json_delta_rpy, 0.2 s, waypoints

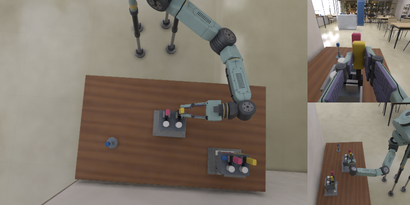R 774 24 247, -14 -98 -16, -99 14 1, 22. Base. Camera 825 -119 1146, -12 2 -99, 13 99 0

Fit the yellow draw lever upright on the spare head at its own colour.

{"arm": {"position": {"x": 10.8, "y": -2.5, "z": 0.0}, "rotation": {"roll": 0.0, "pitch": 0.0, "yaw": -3.0}, "grip": 0.00}}
